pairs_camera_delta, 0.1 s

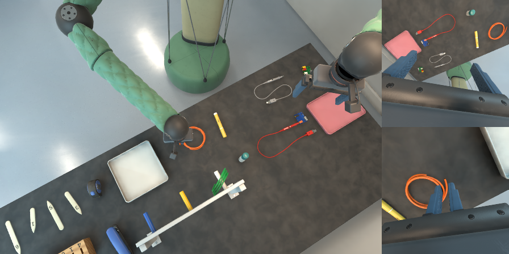R -49 63 1063, 0 29 96, -100 7 -2, 14. L 358 -87 709, 0 29 96, -98 -18 6, 110. Camera 1896, 0 -29 -96

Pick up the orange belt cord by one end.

R: position x=-1 y=+15 z=+23 rotation rx=-0.5 ry=-0.2 rz=-0.5 | L: position x=+0 y=+0 z=+0 rotation rx=+0.0 ry=+0.0 rz=+0.0
